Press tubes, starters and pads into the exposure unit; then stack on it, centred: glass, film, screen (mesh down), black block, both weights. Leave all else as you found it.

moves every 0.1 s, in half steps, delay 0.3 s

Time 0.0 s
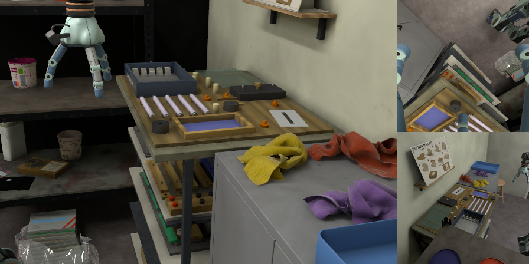C521 R439568497500600500444500583142t500418647i571541647m429541647e365476530

hold
R502492501
R502478501e498478499
R502464501501500498500e501458496
R505458504e502446494
R503474502e505458494
R497492498499500502500e504480495
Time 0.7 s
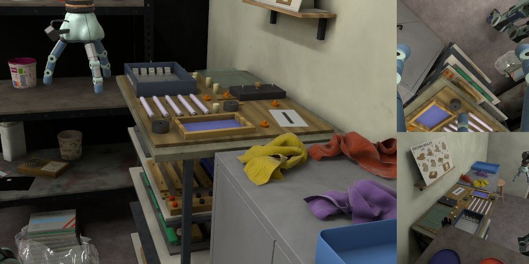C521 R439564497501600500444500583142t500418647i571541647m429541647e365475530

R494502495499500502500
hold
R497496498
hold
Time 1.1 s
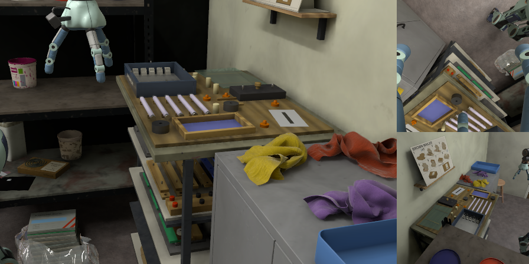C521 R440560497500600500444500583142t500418647i571541647m429541647e365465529

hold
B506501496
B518503489
B533505481
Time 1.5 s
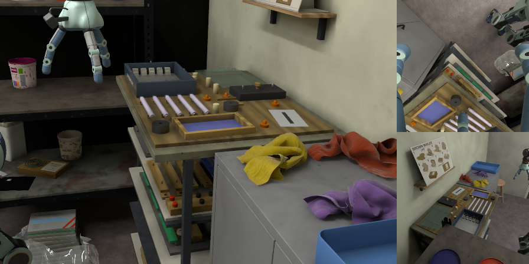C521 R439560497500600500444500583142t500418647i571541647m429541647e365466529

B546506474
B554507469
B558508466
B555508467
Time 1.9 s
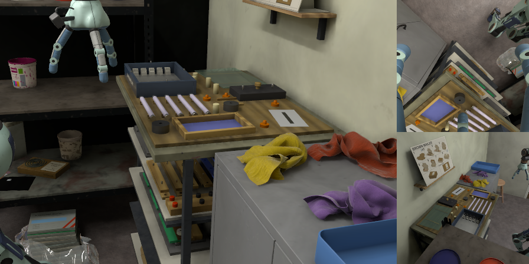C521 R444559499501600500447500585142t500418647i571541647m429541647e370466534

B550507471
B541505476
B528504483
B512502492
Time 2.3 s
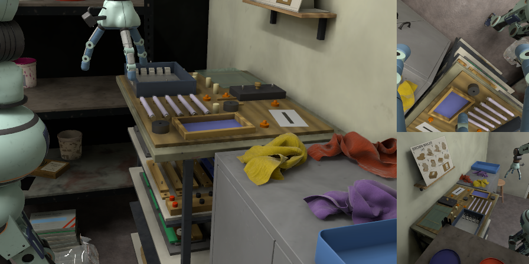C521 R460560505500600500456500590142t500418647i571541647m429541647e388466547

hold
B499500501
B501500500
B503500498
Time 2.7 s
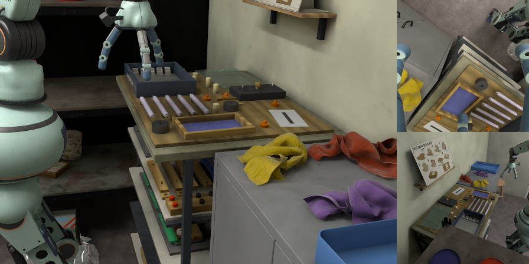C521 R467560508500600500459500591142t500418647i571541647m429541647e399466553

B504501497
B505501497
B506501497
B507501496
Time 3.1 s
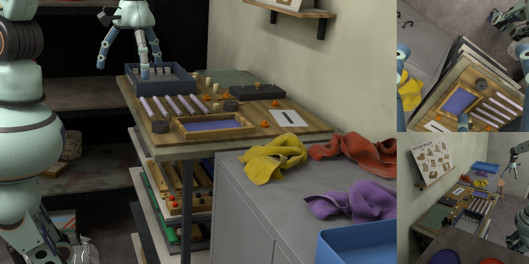C521 R467559507500600500460500591142t500418647i571541647m429541647e399466553

B508501496
B508501495
B508502495
B509502495
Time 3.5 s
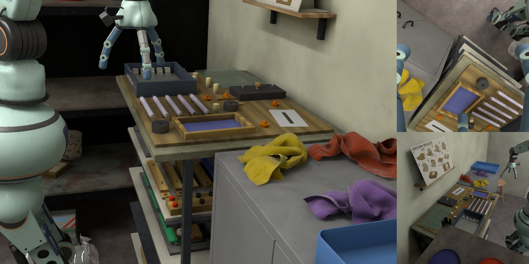C521 R468560508500600500461500592142t500418647i571541647m429541647e401466554

B509501495
B510501494
B510502494
B510502494
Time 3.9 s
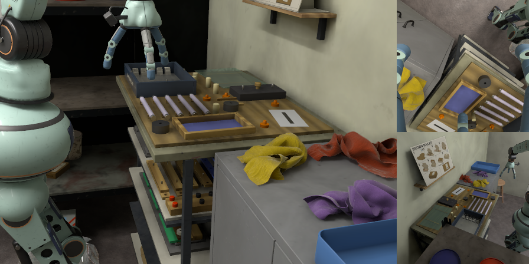C521 R470559508500600500462500592142t500418647i571541647m429541647e404466556

B510502494
B511501494
B511501494
B511502493
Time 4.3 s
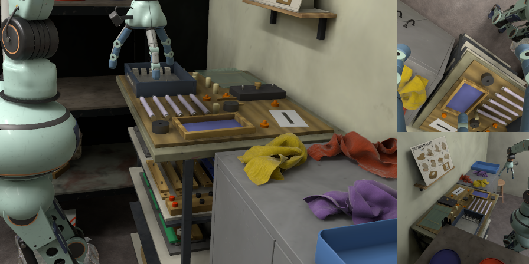C521 R473559509500600500464500593142t500418647i571541647m429541647e408466558

B510502493
B510502494
B510501495
B510501495
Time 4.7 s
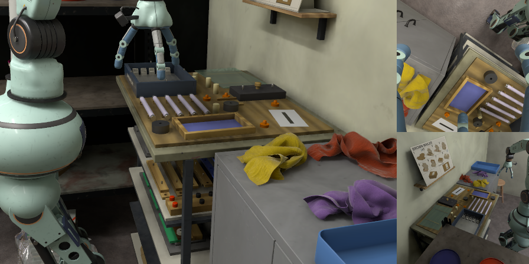C521 R476560510500600500466500594142t500418647i571541647m429541647e412466559

B509501495
B508502495
B508502495
B507501495
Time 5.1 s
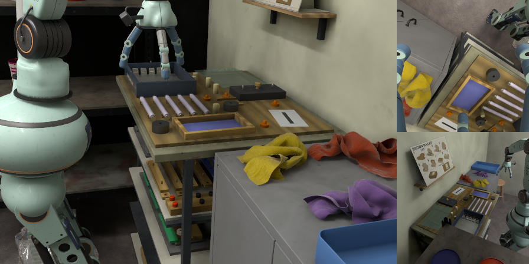C521 R479560510500600500467500594142t500418647i571541647m429541647e415466561

B506501496
B506501497
B505501497
B504500498
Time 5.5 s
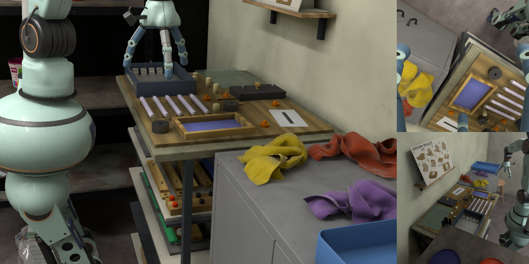C521 R481560511500600500469500595142t500418647i571541647m429541647e418466563

B503500498
hold
B501501499
hold
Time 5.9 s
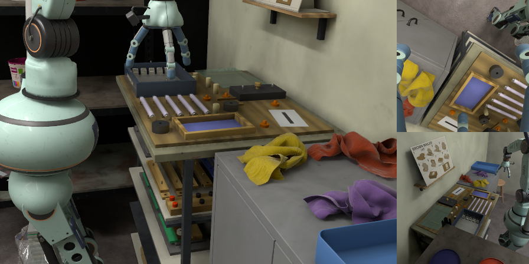C521 R482559511500600500469500595142t500418647i571541647m429541647e420466563

hold
hold
hold
hold
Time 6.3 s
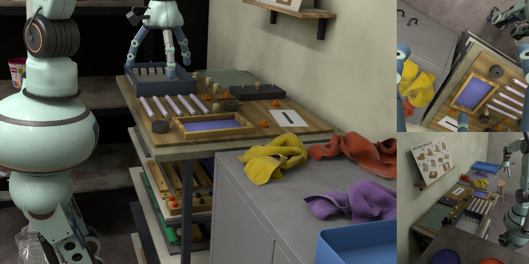C521 R482559511500600500469500595142t500418647i571541647m429541647e421466564

hold
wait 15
R504508518500508500500t500508500i493496500m507496500
R509516539500518500500t500512500i490494500m510494500
R515526561500526500500t500511500i490494500m510494500
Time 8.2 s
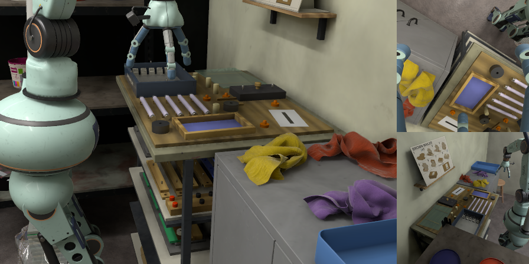C521 R482560511500600500469500595142t500418647i571541647m429541647e421466564

R519534576500534500500t500509499i491495499m509495499
R520536584500538500500t500506500i491495500m509495500
R522536585501538498500t500505500i490495500m510495500
R522536585501538498500t500505500i490494500m510494500
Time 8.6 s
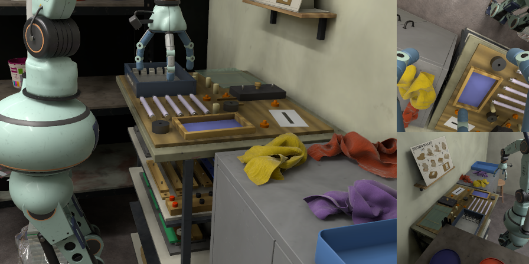C521 R484563519500600500481500598126t500429647i561535647m439535647e420466566

R522538585503538500500t500507500i490494500m510494500
R519538586502538501500t500508500i490494500m510494500
R521538587500538500500t500508500i490494500m510494500
R522536585501538498500t500508500i490494500m510494500
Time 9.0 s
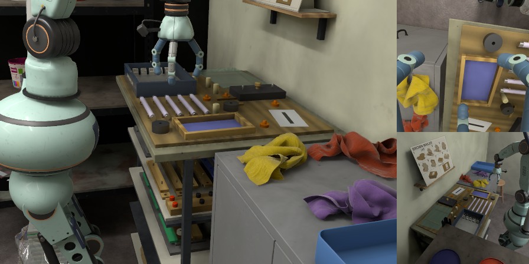C521 R489572539500600499513501599101t500437647i549528647m451528647e420465570

R520536584503540500500t500508500i490494500m510494500
R518536583503540500500t500509500i489494500m511494500
R522536585501538498500t500511500i489494500m511494500
R522538585501538498500t500512500i489494500m511494500
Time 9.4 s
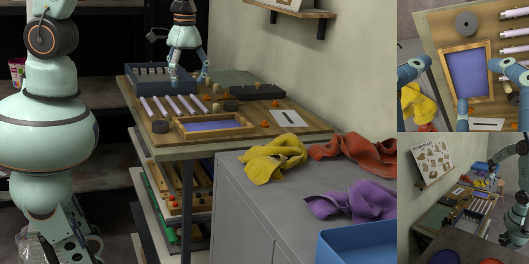C521 R494580558500600499541501591077t500447647i538522647m462522647e424466572

R521538583501538498500t500512500i495497500m505497500
R520538584503538500500t500512500i495497500m505497500
R522536585503538500500t500513500i497498500m504498500
R523536584501538498500t500505498i492495497m508495497
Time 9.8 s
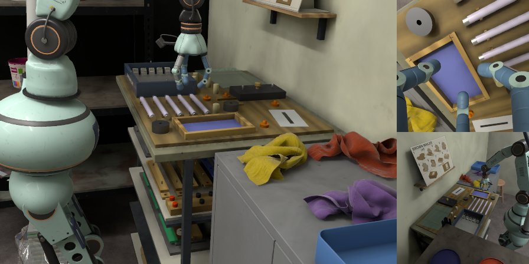C521 R498588577500600499565501576050t500460647i526515647m474515647e431469576

R522538585500540500500t500518492i475485486m525485486
R520536584503538500500t500506498i493496497m507496497
R518534580503536500500t500516495i484491492m516491492
R515528563501530498500t500494504i509506506m490506506
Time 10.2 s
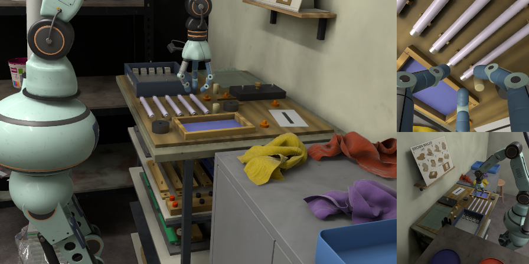C521 R503597595500600499584500554032t500472646i520511646m481511646e440473583

R512520544501520498500t500494504i513507506m487508506
R506510522503510500500
hold
hold
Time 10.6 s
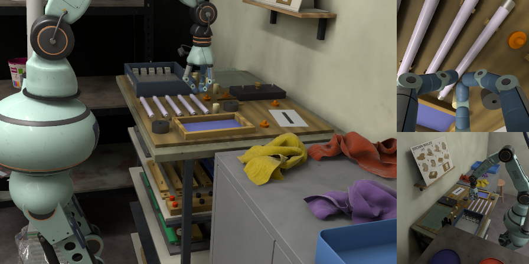C521 R506603610500600499594500534005t500485642i507504640m493504640e448479591

R500500500500500500500
R500500500
hold
R500502500
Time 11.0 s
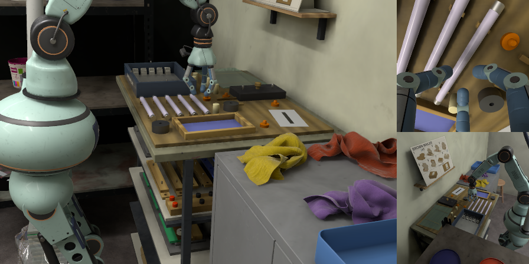C521 R507604613500600500596500529032t500476647i521512646m479512646e449480592

R501518498
R502536497
R501544498
R500542500
R500524500
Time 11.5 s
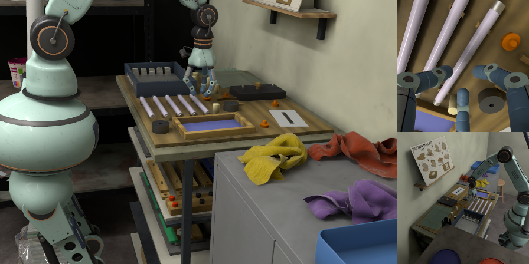C521 R507606613500600500596500529033t500476647i521512646m479512646e450481592

hold
R500500500
hold
Rt500506500i496498500m504497500
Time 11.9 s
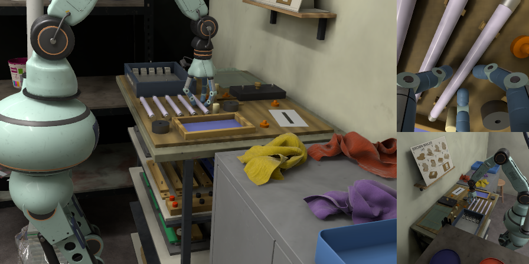C521 R507614612500600500596500529033t500476647i521512646m479512646e455484594

hold
Ri496498500m504497500
Rt500506500i495498500m504498500
Rt500501500i496498500m504498500
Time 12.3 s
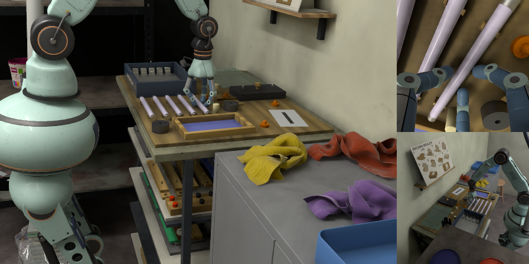C521 R507614613500600500596500529029t500478647i520511647m480511647e455484594

Ri495497500m505497500
Ri495497500m505497500
Rt500500499i495497499m505497499
Ri494496499m506496499
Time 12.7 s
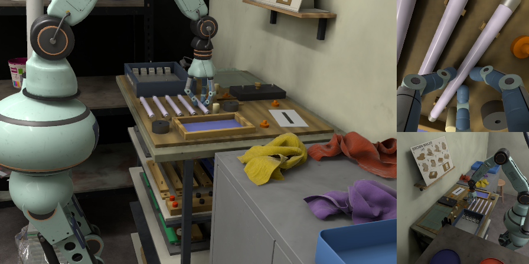C521 R507614612500600500596500529021t500481648i516510647m484510647e455484594

Rm506496499
Ri495496499
Ri495496499m505496499
Ri495496499m506496499
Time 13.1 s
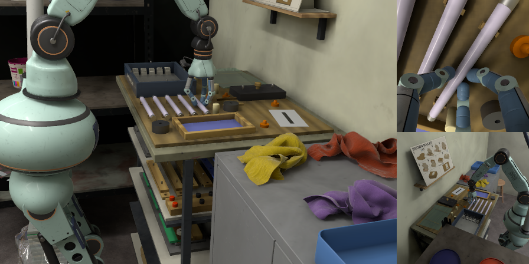C521 R508614613500600500596500529016t500479647i511508647m489507647e455484594

Ri494496499m506495499
Rt500506498i493495496m507495496
Rt500516492i482488486m518488486
Rt500525486i472482475m528482474
Rt500527484i470481472m530481471
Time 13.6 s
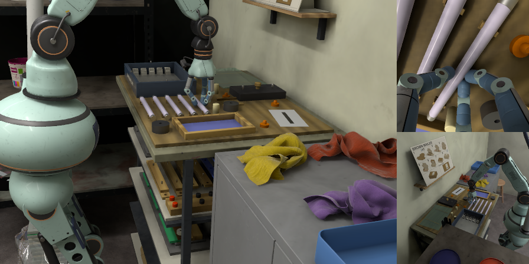C521 R508614613500600500596500529012t500479647i508507648m492507648e455484594

R498498499i471481473m529481473
R498480499
R499460502
R496434512500500497500
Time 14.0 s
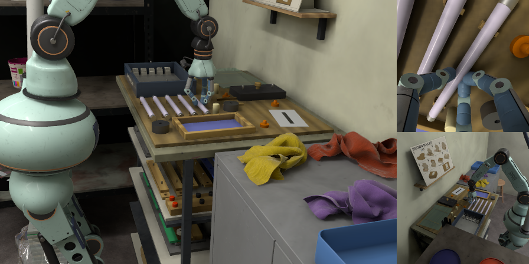C521 R508614613500600500596500529006t500481646i505505646m495505646e455485594

R490424527
R479442556501500496500
R471472580503500492500
R467490592503500492500
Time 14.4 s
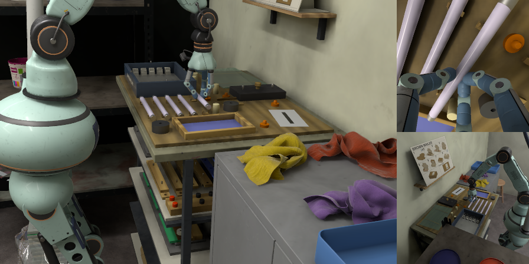C521 R507605613501600500596499529006t500481646i505505646m495505646e450480592

R466496597503500492500
R467498595504500491500
R465498596504500491500
R465498596504500491500
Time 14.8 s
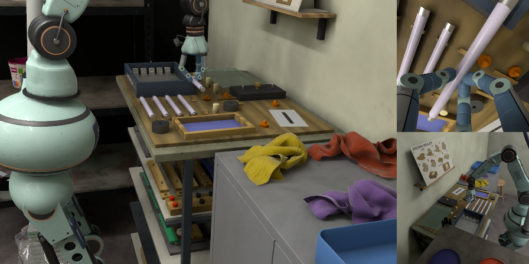C521 R501597629506600501595494529006t500481646i505505646m495505646e442476596

R465500596504500491500
R465500596504500491500
R465500596504500491500
R465498596504500491500
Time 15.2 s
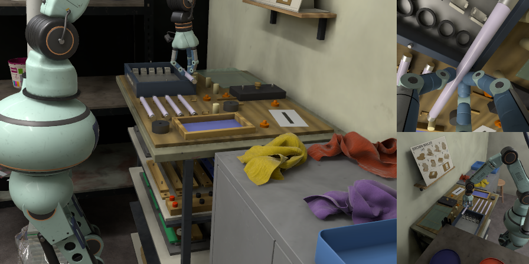C521 R494597650513599503595487529006t500481646i505505646m495505646e438477604

R466498594504500491500
R466500594504500491500
R468502588503498492500
R475506564504498495500
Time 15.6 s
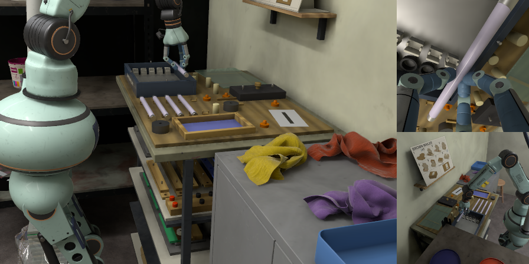C521 R487596671520598505594479528006t500481646i505505646m495505646e435480614

R485510541502500497500
R494508518
hold
hold
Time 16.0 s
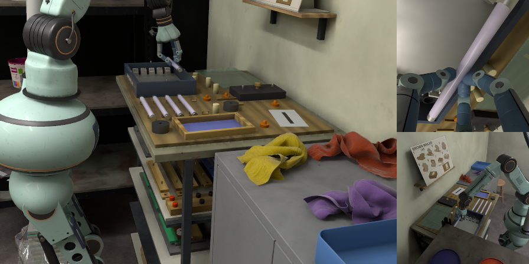C521 R480597689525596507592474528006t500481646i505505646m495505646e432484623

hold
R504514495501500498500
R508528493
R506534495
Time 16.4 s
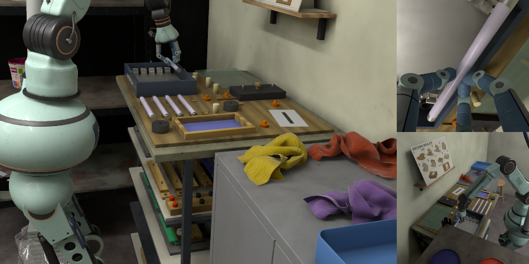C521 R480598691526596508592473528006t500481646i505505646m495505646e432485625

R504532498
R502524497
R502518494
R501516496
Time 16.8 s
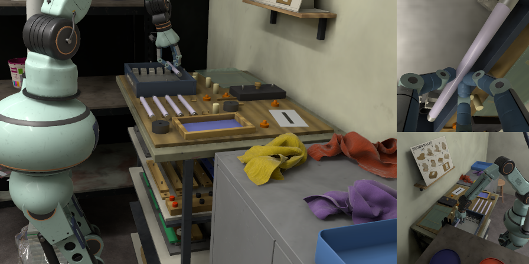C521 R481603690527596508592472528006t500481646i505505646m495505646e433487626

R500518497
R500520497
R501520498
R501520498i472481474
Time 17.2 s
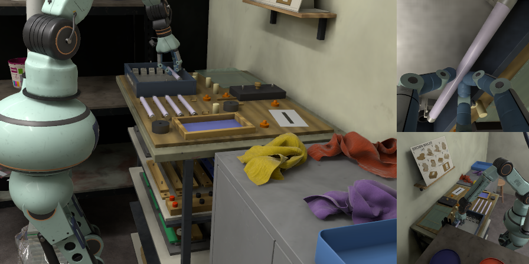C521 R481607690527596508592472528006t500481646i505505646m495505646e434488628

Rt500525486
R501520498499500502500
hold
hold
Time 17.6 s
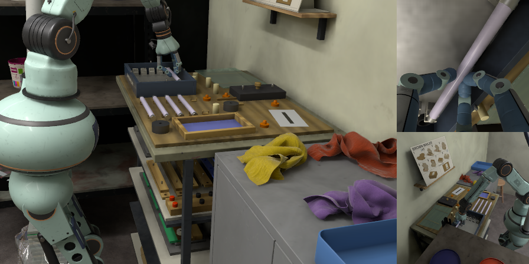C521 R481609690527596509592471528006t500482645i505506646m495506646e435489628

R501512498m527481474
R501506498t500518491i481486483m519486483
R502498501t500504498i500497496m500497496
R501488498t500495501i514505501m485505501
R502462494t500494501i515506501m484506501
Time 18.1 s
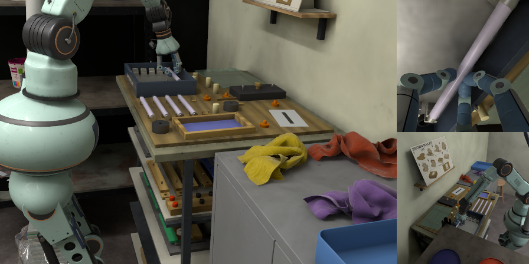C521 R481609690527596509592472528006t500482645i505506646m495506646e435489628

R504442481499500502500t500494501
R511454448498500506500t500496501
R518476419497500508500t500499500
R521490404496500509500
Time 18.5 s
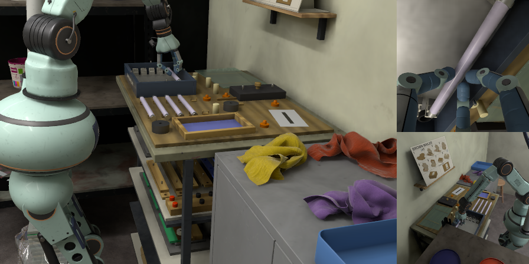C521 R481605689526596509592472528020t500478646i514508645m486508646e434487626

R521496401497502510500
R519498400497502510500
R520498398496500509500
R520498398495500511500
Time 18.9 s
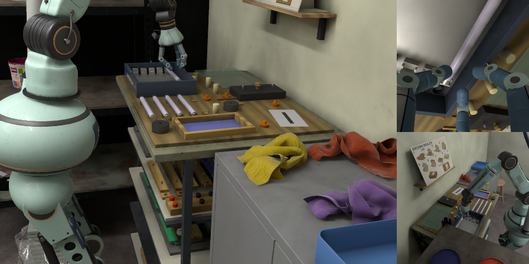C521 R484598674521597507593477528032t500475647i520512646m479512646e434480615

R521498401495500511500
R521500401496500509500
R522498399496500509500
R521498401496500509500
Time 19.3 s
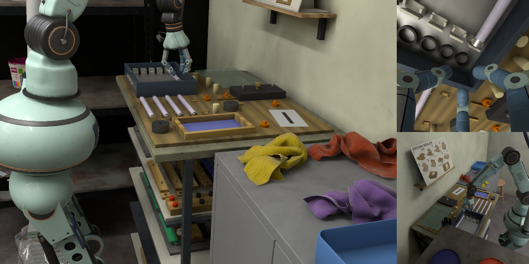C521 R488598651514599505595485528033t500475647i521512646m479512646e435476604

R522500399495500511500
R519506403495500511500
R517514413496500509500
R511526444
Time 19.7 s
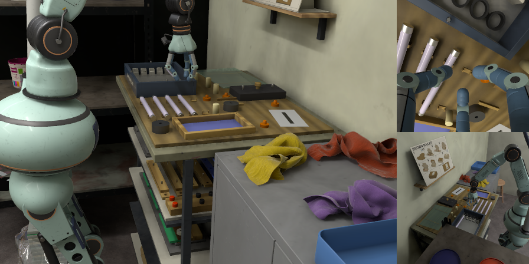C521 R493597630507600503596493529033t500475647i521512646m479512646e436473595

R506534475
R502524494
hold
R500500500
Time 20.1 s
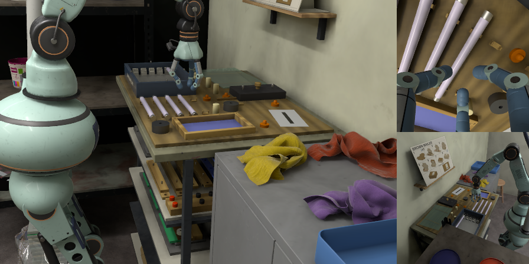C521 R496600612500600501596500529033t500475647i521512646m479512646e441474590

hold
R500502500
R501510496499500502500
R503522492
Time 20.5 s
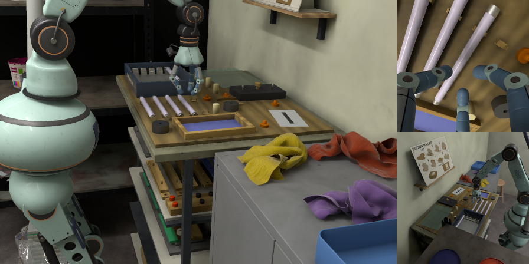C521 R496603611500600500596500529033t500475647i521512646m479512646e443475590

R503534492
R502540494
R500536497
R498528499
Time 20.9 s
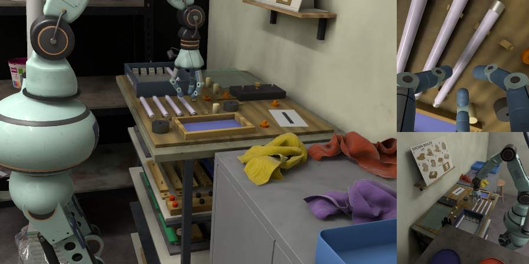C521 R497607610500600500596500529033t500475647i521512646m479512646e444477591

R500514500
R500504500
hold
hold
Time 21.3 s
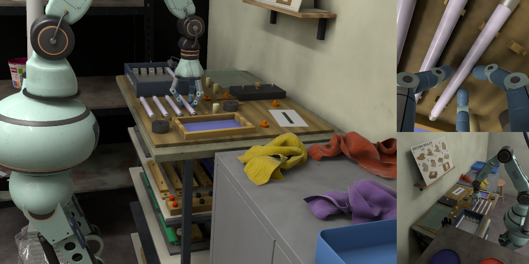C521 R497614609499600500596501529033t500475647i521512646m479512646e449480592

Rt500505500i497498500m504498500
hold
Rt500505500i497498500m504498500
Rt500505500i496498500m504498500
Rt500505500i496498500m504498500
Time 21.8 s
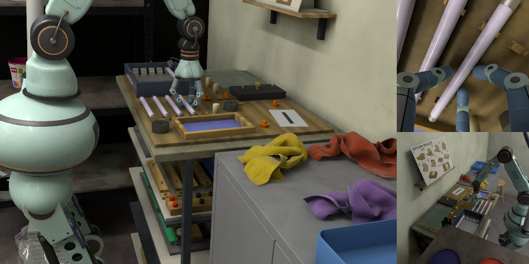C521 R497614609500600500596500529031t500476647i520512646m479512646e450480592

Rt500501500m504497500
Rt500499500i496497500m504497500
Ri496497500m505497500
Ri496497500m505496499
